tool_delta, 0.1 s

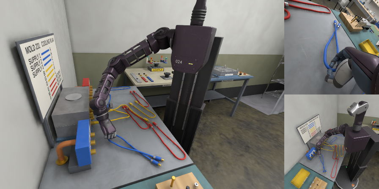R -139 545 558, -8 99 12, 73 14 -67, 1, tips 15 26 91, 16 42 92, 6 37 57, -8 34 52, -18 34 46. Base. Camera 572, 3 44 90, 100 -7 0

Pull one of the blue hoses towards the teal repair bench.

R502494454497500500499t501512494i502490493m500500497r500500499l500500499 B500500500
